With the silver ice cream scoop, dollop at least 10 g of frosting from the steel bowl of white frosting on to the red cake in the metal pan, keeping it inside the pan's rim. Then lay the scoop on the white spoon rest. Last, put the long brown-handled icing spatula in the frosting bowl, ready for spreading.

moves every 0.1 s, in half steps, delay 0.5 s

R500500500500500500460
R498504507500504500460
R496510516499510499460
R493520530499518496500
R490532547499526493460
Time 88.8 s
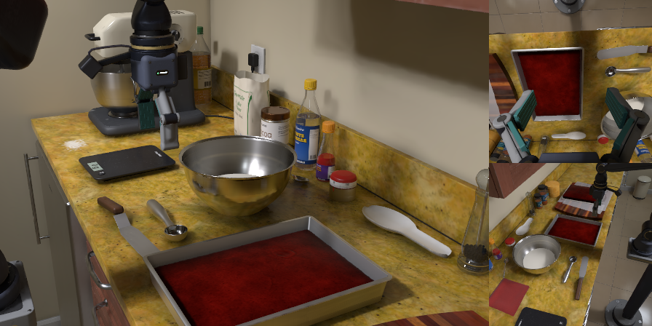C522 R467571452500600500454500589096e401505419

R487538558499530493460
R487538561499534493462
R487538561499534493500
R487540561497534491500
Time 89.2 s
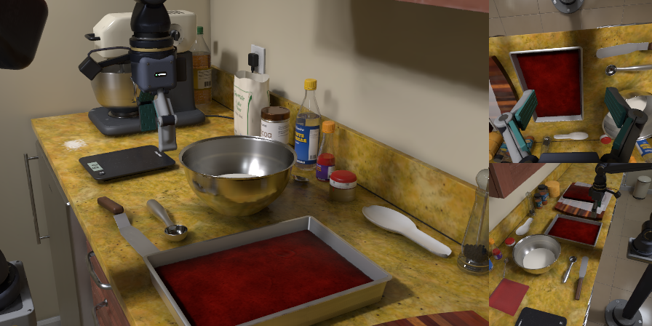C522 R467573454501600499459501591091e402505419

R487540561497536491500
R487538558499536493500
R487538558499534493500
R487540558499534493500
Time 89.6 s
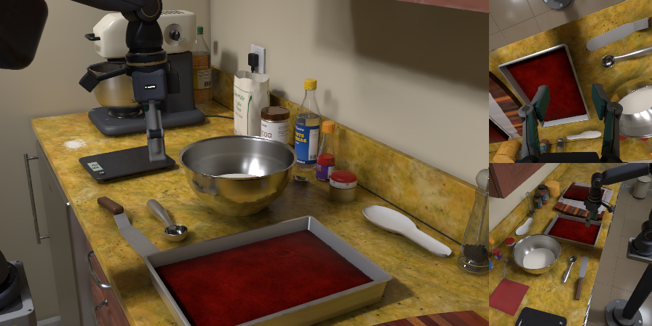C522 R464581467506600496483505598057e405505422

R488540559500536492500
R487540558500536492500
R487540558499534493500
R488540556499534493500
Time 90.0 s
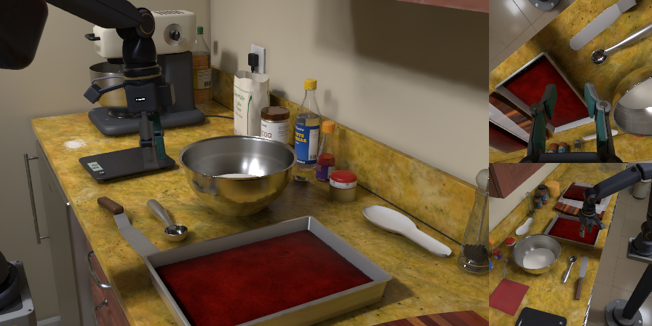C522 R461590480511599491510507599042e412506429

R488542556497534491500
R488542556497534491500
R489540555500534492500
R491540554500536492500
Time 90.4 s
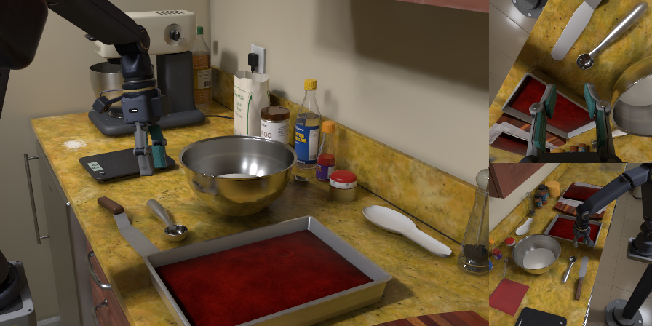C522 R458599494514598487537507593042e420509439

R492542552499536493500
R492544549499534493500
R494546542499532493500
R497546537499532493500
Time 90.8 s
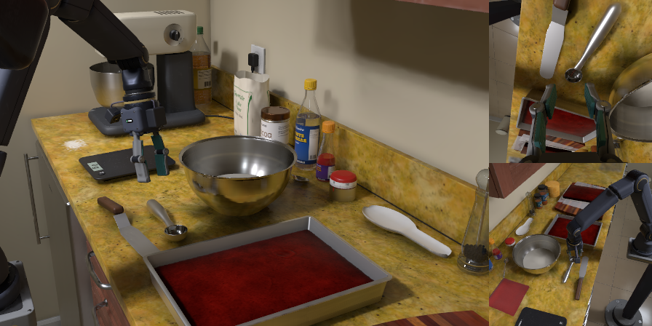C522 R455610508516597480563506577042e425518457

R500538528499528493500
R500528520500518494500
R501514510501510496500
hold
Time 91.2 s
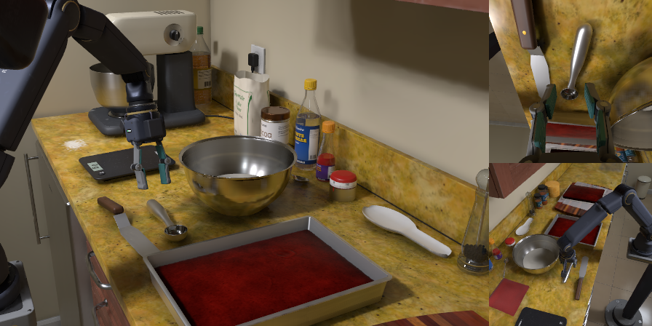C522 R453618518515595474580504560042e427526468

R500500500
R500500500
hold
R501508499
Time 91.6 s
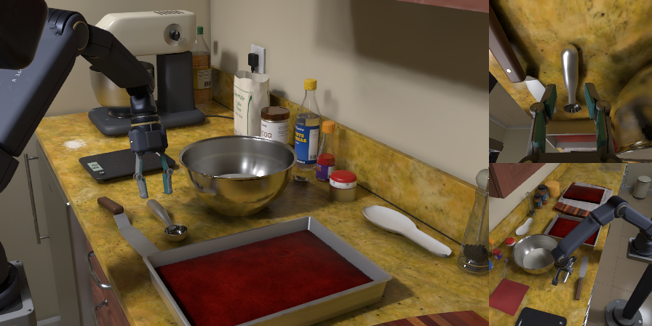C522 R453626523514594470590500544042e427535477

R504520496500498500500
R507530493500496500500
R507538490
R504536490
R504524493
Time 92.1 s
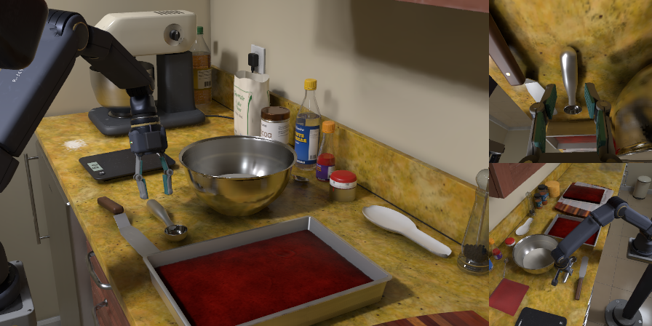C522 R453626524515595471590500544042e426535478

R501514496
hold
hold
R500500500500500500460
